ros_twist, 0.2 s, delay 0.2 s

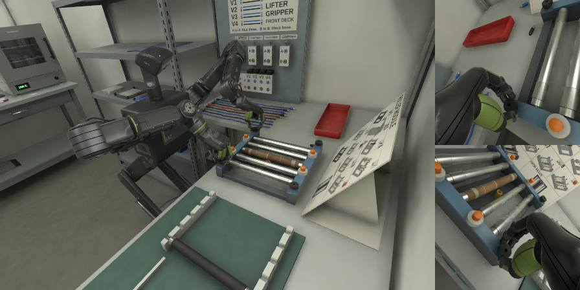R 415 -80 73, -1 -1 -100, 95 30 -1, 17, tips 14 29 123, 24 60 125, 6 62 125, -10 43 55, -22 42 51. L 417 194 73, 0 0 -100, -69 -72 0, 17, tips 16 -30 124, 24 -61 125, 6 -63 125, -10 -42 56, -22 -41 51. Base. Camera 834 -605 552, -54 66 -52, 81 57 -11

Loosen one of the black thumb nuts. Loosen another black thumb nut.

right_twist: {linear: {x: 0.000, y: 0.000, z: 0.000}, angular: {x: 0.00, y: 0.00, z: 0.08}}
right_gripper: {position: 0.003}
right_thumb: {thumb_x: 0.000, thumb_y: 0.000, thumb_z: 0.000}
right_index: {index_x: 0.000, index_y: 0.000, index_z: 0.000}
right_middle: {middle_x: 0.000, middle_y: 0.000, middle_z: 0.000}
right_ring: {ring_x: 0.000, ring_y: 0.000, ring_z: 0.000}
right_little: {little_x: 0.000, little_y: 0.000, little_z: 0.000}
left_twist: {linear: {x: -0.001, y: 0.000, z: 0.001}, angular: {x: 0.00, y: -0.02, z: 0.06}}
left_gripper: {position: 0.002}
left_thumb: {thumb_x: 0.000, thumb_y: 0.000, thumb_z: 0.000}
left_index: {index_x: 0.000, index_y: 0.000, index_z: 0.000}
left_middle: {middle_x: 0.000, middle_y: 0.000, middle_z: 0.000}
left_ring: {ring_x: 0.000, ring_y: 0.000, ring_z: 0.000}
left_little: {little_x: 0.000, little_y: 0.000, little_z: 0.000}
cmd_vel: {linear: {x: 0.000, y: 0.000}, angular: {z: 0.00}}
